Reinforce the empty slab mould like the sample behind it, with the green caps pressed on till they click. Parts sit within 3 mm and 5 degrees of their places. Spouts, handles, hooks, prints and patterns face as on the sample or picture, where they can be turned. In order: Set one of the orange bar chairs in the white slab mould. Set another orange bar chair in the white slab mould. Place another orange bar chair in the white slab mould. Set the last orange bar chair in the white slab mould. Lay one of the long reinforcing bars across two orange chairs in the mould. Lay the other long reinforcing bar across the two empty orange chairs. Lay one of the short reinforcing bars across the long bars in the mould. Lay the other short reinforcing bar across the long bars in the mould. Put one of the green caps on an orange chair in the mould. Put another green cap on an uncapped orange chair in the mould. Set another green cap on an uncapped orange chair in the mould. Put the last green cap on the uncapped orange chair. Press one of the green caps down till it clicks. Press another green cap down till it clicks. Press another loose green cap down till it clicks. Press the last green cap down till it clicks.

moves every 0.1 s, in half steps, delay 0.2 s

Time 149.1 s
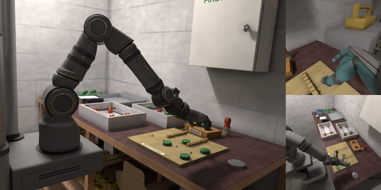C509 R561567477534567566589500454033t513508605i513570605m506537562e464483459

R506560464
R503538485
R501520494
hold
hold
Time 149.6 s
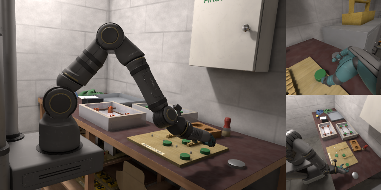C509 R562579467534564569590500456033t513508605i513570605m506537562e475490458

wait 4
R500500502
hold
hold
hold
R509506517
R517514536
R524530551500498500500
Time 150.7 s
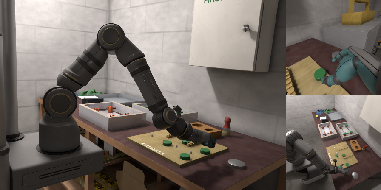C509 R562579467534564569589500455033t513508605i513570605m506537562e475490458

R524544554
R518550539
R510546522
R504530509
hold
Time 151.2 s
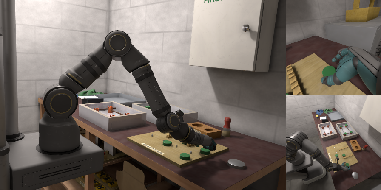C509 R566586475533564569590500456033t513508605i513570605m506537562e480495463

R500506500
hold
hold
hold
Rt500504500i500495500
hold
